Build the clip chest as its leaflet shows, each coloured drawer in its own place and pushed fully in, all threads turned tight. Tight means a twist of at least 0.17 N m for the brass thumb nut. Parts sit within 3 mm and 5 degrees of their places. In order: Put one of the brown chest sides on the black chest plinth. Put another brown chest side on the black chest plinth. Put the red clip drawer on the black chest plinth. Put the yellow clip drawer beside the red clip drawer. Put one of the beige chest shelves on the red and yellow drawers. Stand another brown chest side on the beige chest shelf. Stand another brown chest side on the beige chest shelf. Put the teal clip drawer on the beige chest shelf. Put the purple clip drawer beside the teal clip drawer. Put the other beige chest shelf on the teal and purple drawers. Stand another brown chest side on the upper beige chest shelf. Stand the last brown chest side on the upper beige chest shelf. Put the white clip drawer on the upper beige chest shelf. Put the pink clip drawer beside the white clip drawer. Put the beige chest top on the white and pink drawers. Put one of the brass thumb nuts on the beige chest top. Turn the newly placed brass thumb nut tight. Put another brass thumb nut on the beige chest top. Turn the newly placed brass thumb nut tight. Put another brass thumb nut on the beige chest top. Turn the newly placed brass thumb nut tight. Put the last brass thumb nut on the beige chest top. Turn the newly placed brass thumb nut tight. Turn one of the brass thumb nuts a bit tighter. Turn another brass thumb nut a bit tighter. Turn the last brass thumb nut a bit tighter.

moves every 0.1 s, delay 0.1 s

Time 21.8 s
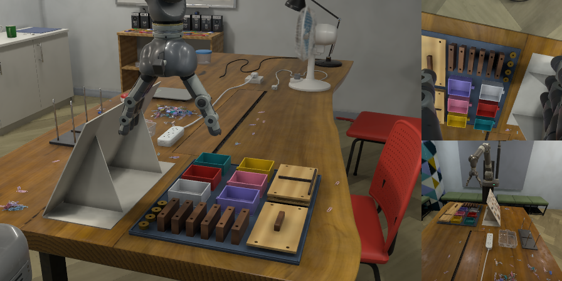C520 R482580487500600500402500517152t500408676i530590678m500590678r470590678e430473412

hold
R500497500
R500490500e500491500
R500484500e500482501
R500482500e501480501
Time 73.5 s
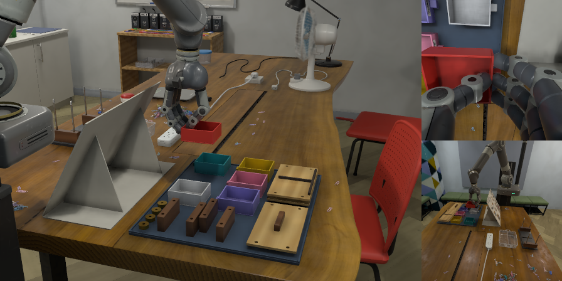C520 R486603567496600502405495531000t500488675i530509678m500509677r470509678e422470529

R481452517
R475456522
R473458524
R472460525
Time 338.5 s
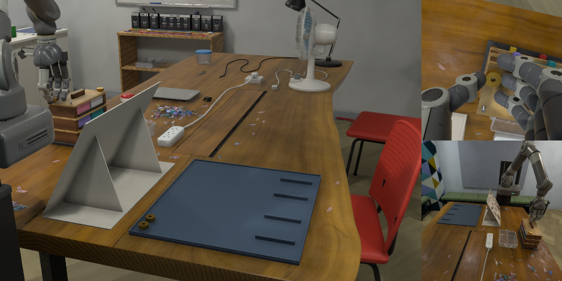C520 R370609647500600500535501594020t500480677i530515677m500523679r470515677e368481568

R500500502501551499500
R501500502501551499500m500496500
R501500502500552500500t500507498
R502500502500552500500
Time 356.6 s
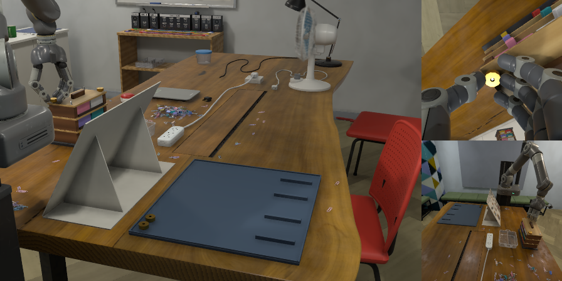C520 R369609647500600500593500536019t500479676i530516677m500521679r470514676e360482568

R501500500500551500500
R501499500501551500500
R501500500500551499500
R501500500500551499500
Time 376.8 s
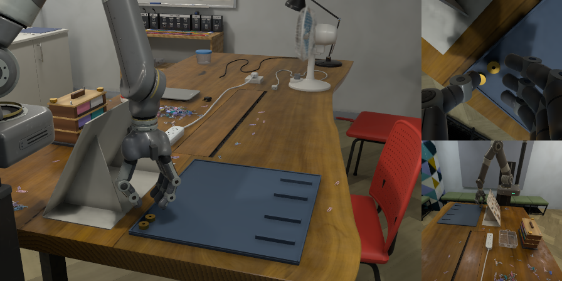C520 R466634509500600500590500544030t500472676i530526678m500526678r470526678e430476534

hold
R501506501
R501512501
R501516501
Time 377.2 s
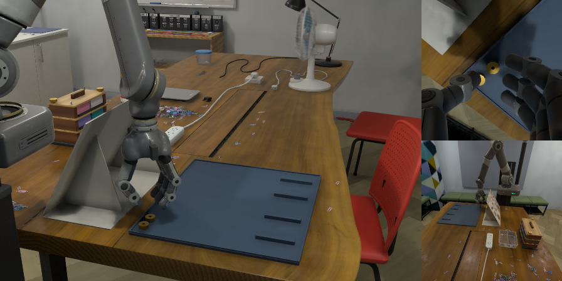C520 R466635510500600500590500544030t500472676i530526678m500526678r470526678e431477534

R502517501
R502515501
R502511500
R503505501
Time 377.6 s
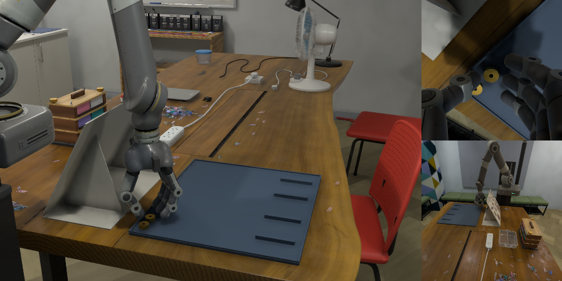C520 R467643510500600500590500544030t500472676i530526678m500526678r470526678e440482532

R505501503
R505501503
R505502502
R503503501
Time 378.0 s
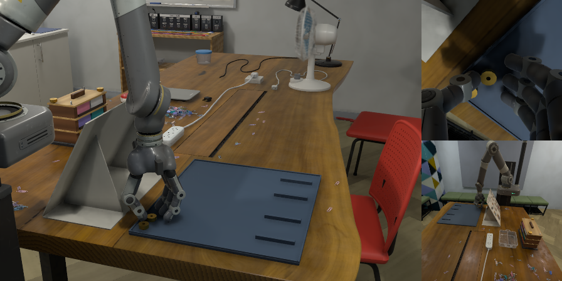C520 R468644511500600500590500544030t500472676i530526678m500526678r470526678e441483533

R501503501
R500502500
hold
hold
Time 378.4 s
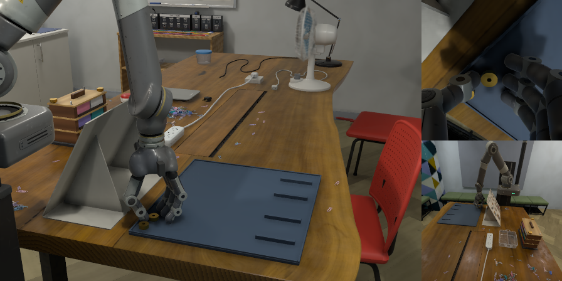C520 R469645511500600500590500544030t500472676i530526678m500526678r470526678e441484533

Rt500505500i500495500m500495500r500495500
hold
Rt500506500
Rt500506499i500495500m500495500r500495500
Rt500507499i500495500m500495500r500495500
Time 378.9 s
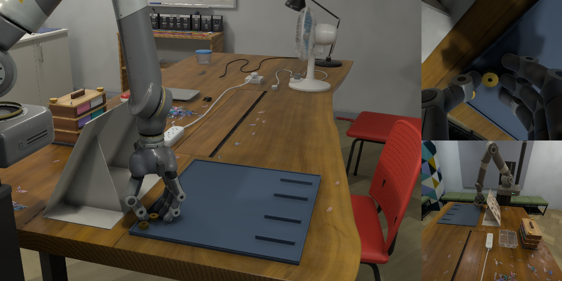C520 R469645511500600500590500543024t500473677i530521678m500521678r470521678e441484533

Rt500503499i500501500m500500499r500501500
Rt500506498i500500499m500499499r500500499
Rt500510496i500498499m500496498r500498499
Rt500513495i500496498m500494498r500496498
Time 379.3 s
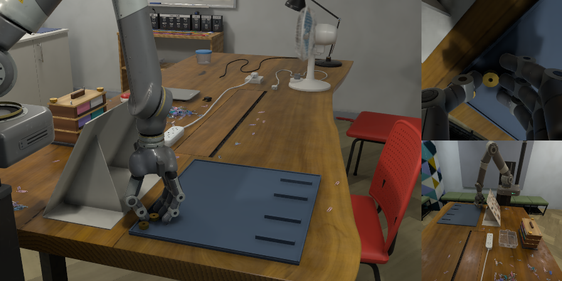C520 R469645511500600500590500544022t500475676i530519678m500521678r470519677e441484533

Rt500511496i500496499r500496499
R500496500t500509497m500492498
R500490500
R500478500t500507498i500499500m500489497r500499500
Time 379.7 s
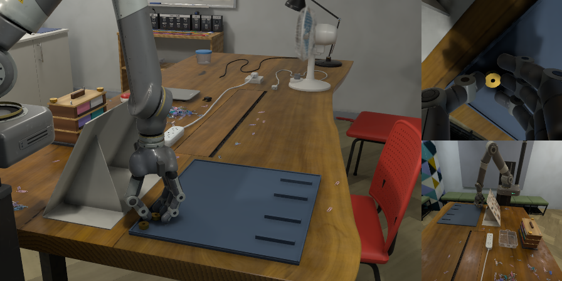C520 R469644511500600500590500544020t500480674i530515676m500523679r470515676e440482533

R500463501i500499500m500488496
R500453501e455476512
R500448500e451475506
R500446500
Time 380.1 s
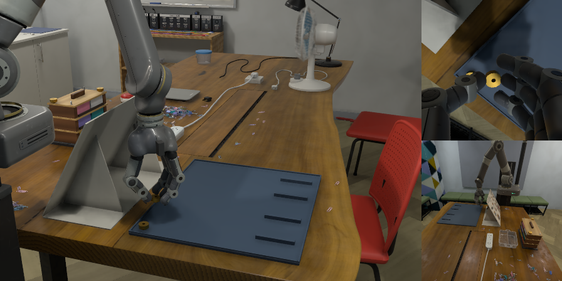C520 R469627511501600501590499544020t500480675i530515676m500523679r470515676e421472536

R500446500499500501500
R499448506499498501500i500499500m500487496r500499500
R500452515499493501500
R500458526499488501500e466487460
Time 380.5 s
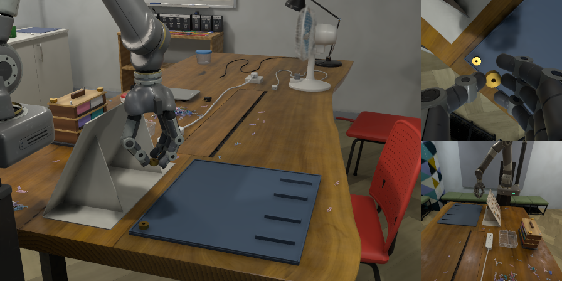C520 R469603513501600501589499546019t500480675i530514676m500523679r470514676e399462525

R500466537499483501500e477492465
R500471545499479501500
R498473549499478501500
R497473548500477501500
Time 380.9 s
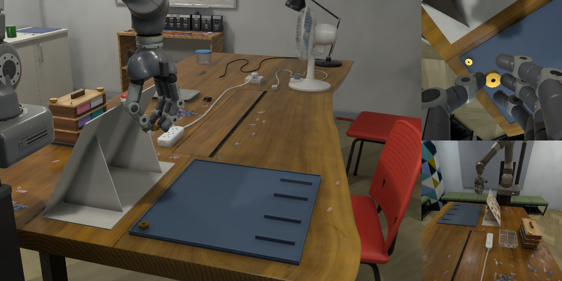C520 R469590527501600500576500565019t500480675i530514676m500523679r470514676e392460514

R497473547501476501500
R496475548501476500500
R494477550500475500500
R493480550500473500500
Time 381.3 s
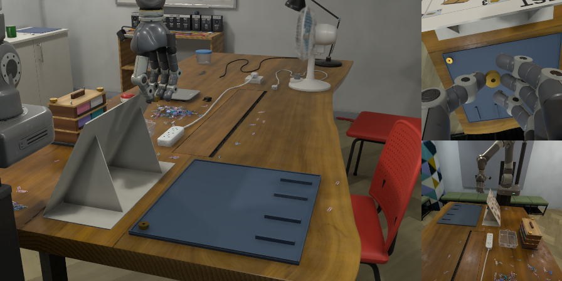C520 R467577552501600500543500590019t500480675i530514676m500523679r470514676e390459513

R492486552500471501500t500506499m500486496
R490491552500470501500
R487495553501469500500
R485497552501467500500t500508497i500499500m500487495r500499500
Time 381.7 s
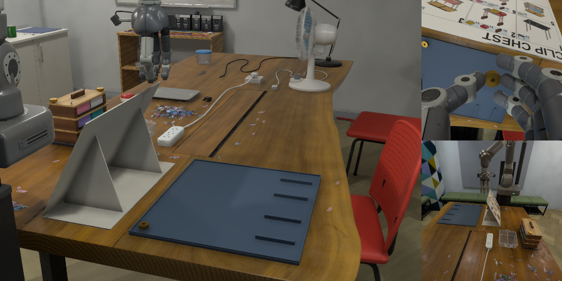C520 R463571575500600499499501600019t500479676i530514676m500522679r470514676e390460524

R483499551501466500500
R481500551501465501500
R479502549500464500500
R476504547501463500500
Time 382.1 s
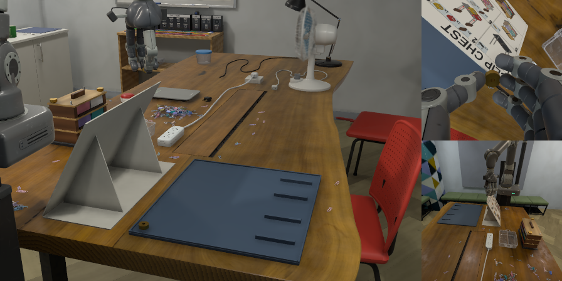C520 R455571598500600499448501585019t500479675i530513676m500522679r470513676e390463536

R473508546501461500500
R471512543501461500500
R468516540501461500500
R465518536501460500500
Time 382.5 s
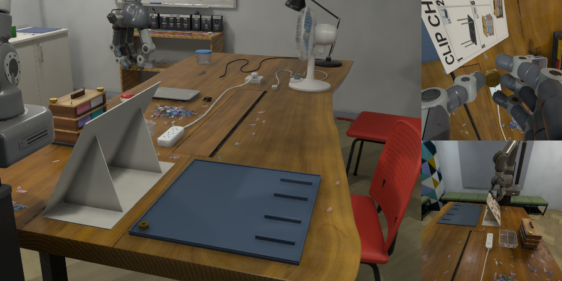C520 R443575618500600500409501541019t500479675i530513676m500522679r470513676e389467546

R462520533501460500500e494508519
R460520530501460500500
R457521527500460500500
R456521522500461500500t500508498m500486495
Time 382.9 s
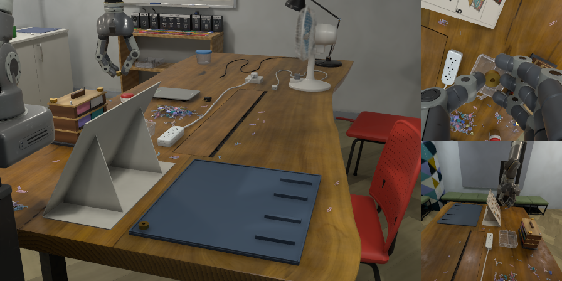C520 R425584632501600500402500480019t500479675i530513676m500522679r470513676e387470554

R455521518501461501500
R453520515501462501500
R451520512501463500500
R454519508500466500500e501504507
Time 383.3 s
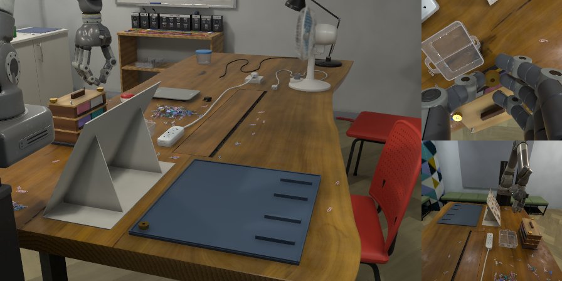C520 R405594640500600500430500428019t500479676i530513676m500522678r470513676e384473559

R460516504500471500500e513504505
R467514502501476501500e521505504
R474510501501482501500e519505504
R481506502500487501500e514504504
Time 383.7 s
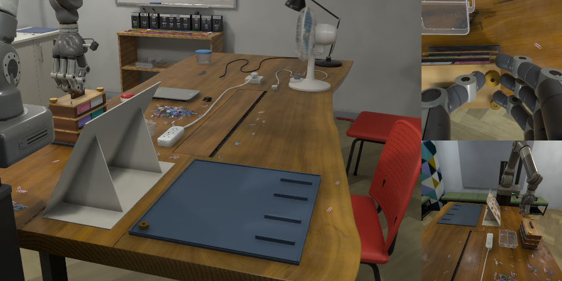C520 R388601642501600500466500406019t500479676i530513676m500522678r470513676e391475561

R489503501500493501500e509502503
R497501500
hold
hold
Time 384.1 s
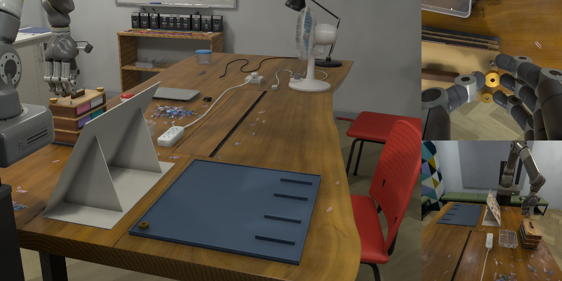C520 R384602642500600500475500403019t500479676i530513676m500522678r470513676e393476562

R504503500498499500500e509505505
R507506500495499501500e517510509
R508508500495500501500e516511510
R505508500e511508508
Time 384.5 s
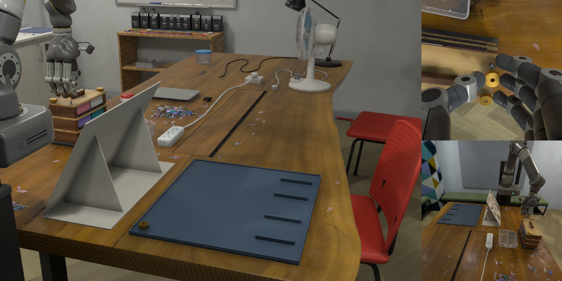C520 R385603642500600497476497403019t500479676i530513676m500522678r470513676e397478564

R502507500499500500500e507505505
R501506500e506504504
R501506499501500500500e506502500
R500505498503500500500e505499497
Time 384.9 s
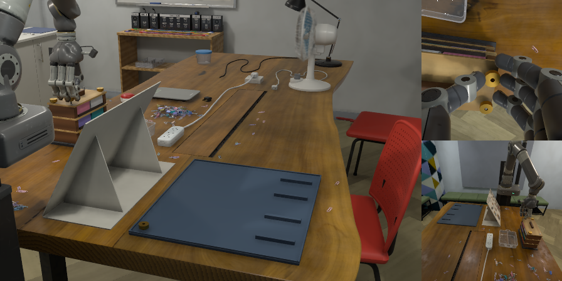C520 R387607642499600494476494403019t500479676i530513676m500522678r470513676e401481567

R499503498504500499500e502497495
R499502499505500499500
R500502499
hold
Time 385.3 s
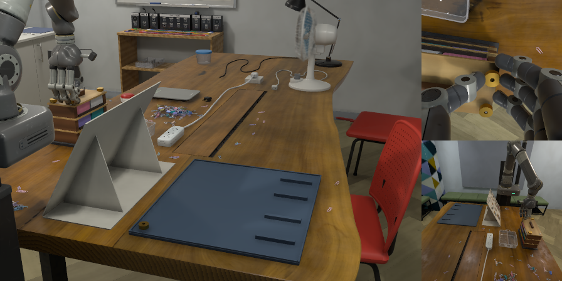C520 R386609642500600500476500403019t500478676i530513676m500521678r470513676e402479565

hold
R500501499500508500500t500507497m500489496
R499501499500517500500t500506498i500501501m500490497r500501501
R499501500500528500500m500491498
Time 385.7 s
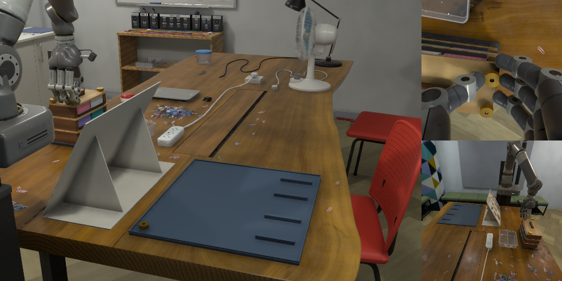C520 R386609642500600500467500405019t500478676i530513676m500521678r470513676e401479565

R499501500500537500500i500502501m500491498r500501501
R499501500500544500500t500506498m500492498r500501500
R500501499500550500500
R500501499500552500500t500505498m500493498r500501500
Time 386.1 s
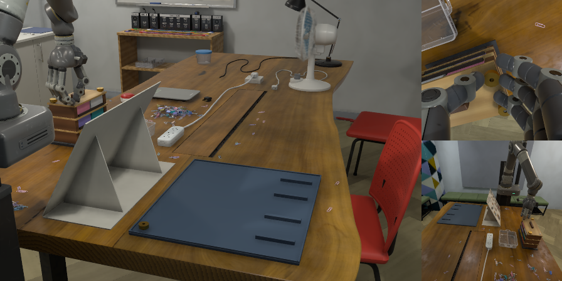C520 R386609642500600500426500433019t500478676i530514677m500520678r470514677e397478565

R500501500500552500500
R500501500500552500500m500492498
R500500500500552500500
R500500500500552500500t500506499
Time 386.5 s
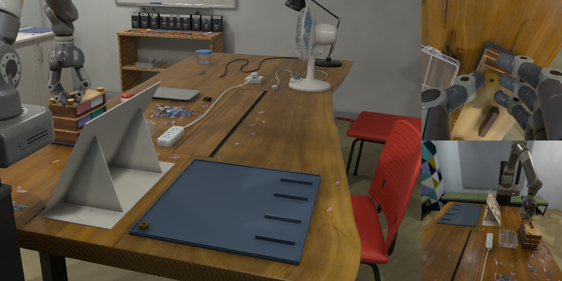C520 R386609642500600500400500507019t500478676i530515677m500520678r470515677e391477565

R500501500500551500500t500507498m500491497r500499500
R500501500500552500500
R500501500500552500500t500506498m500492498e481500501
R500501500500551500500
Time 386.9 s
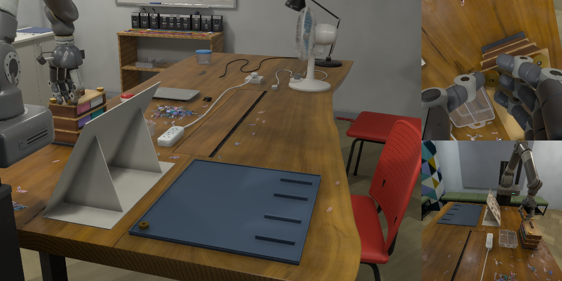C520 R386609642500600500443500582019t500478676i530515677m500520678r470514677e383477565

R500500500500551500500t500505499m500493498r500501500
R500500500500552500500
R500501500500552500500t500504499m500493498
R500501500500552500500i500501500r500501500
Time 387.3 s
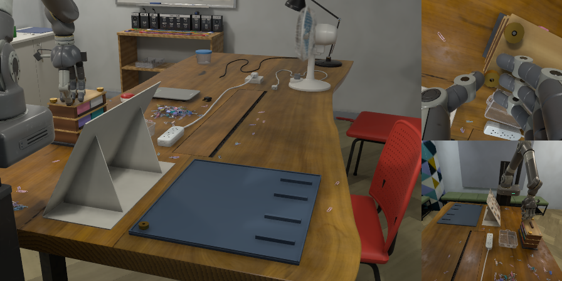C520 R386609642500600500520500598019t500478676i530515677m500520678r470515677e376477565

R500501500500552500500m500494498
R500501500500551500500
R500501499500551500500
R500501499500552500500
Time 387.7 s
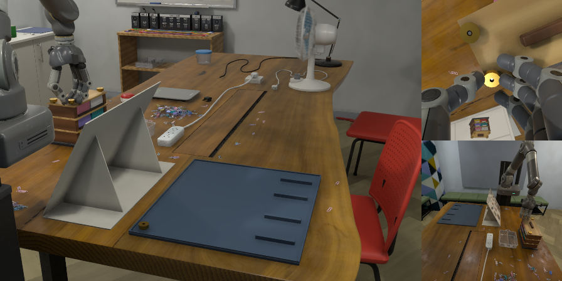C520 R386609642500600500584500555019t500478676i530515677m500521678r470515677e369478566

R500500500500552500500
R500500500500552500500m500492498
R500500500500552500500
R500501500500551500500
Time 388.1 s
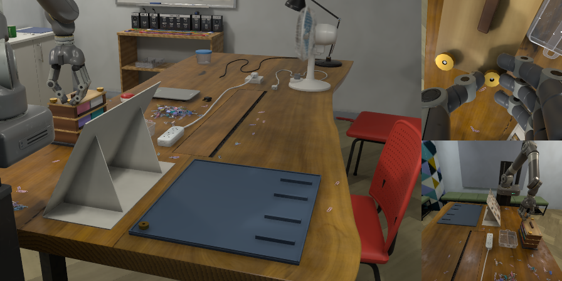C520 R386609642500600500597500477019t500478676i530516677m500520678r470515677e361481566

R500500500500551500500m500493498e475510503
R500500500500552500500
R500501500500552499500
R500500500499552500500
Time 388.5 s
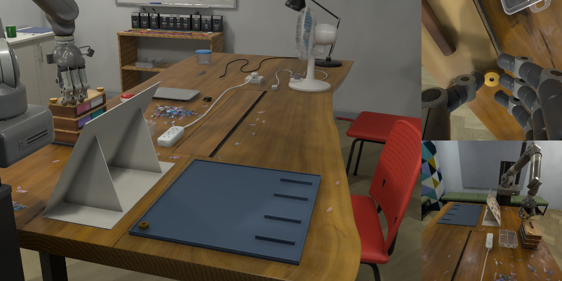C520 R386609642500600501552501414019t500478676i530516677m500520678r470516677e350485567

R500500500500551500500
R500501500500551500500
R500500499500550500500
R500500500500541500500
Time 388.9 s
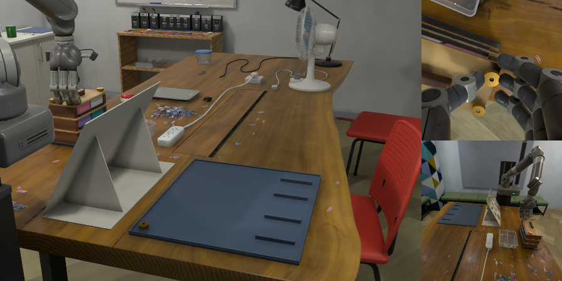C520 R386609642500600500485500401019t500478677i530516677m500520679r470516677e342490568

R500500500500530500500
R500500500500516500500
hold
hold
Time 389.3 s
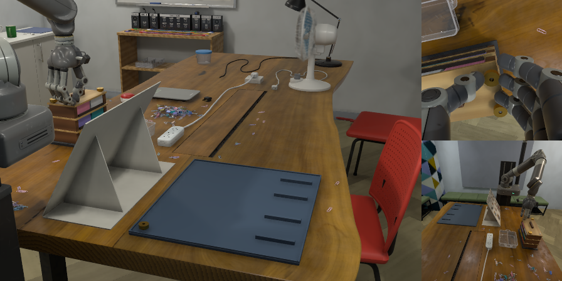C520 R386609642500600501441500419019t500478677i530516677m500520679r470516677e336495569

R500499499500495500500t500503499m500496499
R500499499500488500500t500501500m500499500
R500499500499478500500t500499500i500501500m500501500r500501500
R500499500499468500500t500498500i500503500m500502500r500503500
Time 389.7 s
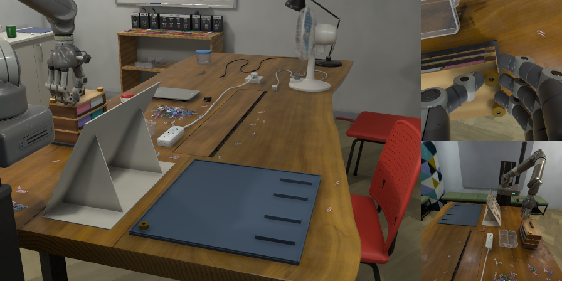C520 R386609642500600501448501414020t500477677i530516677m500520679r470516677e337494569

R500499500500458500500t500497500i500504500m500503500r500504500
R501500499500451500500t500496499i500505500m500504499r500505500
R501500499500449500500t500496499i500507500m500505499r500507500
R500500500500448500500i500506501m500503500r500506501
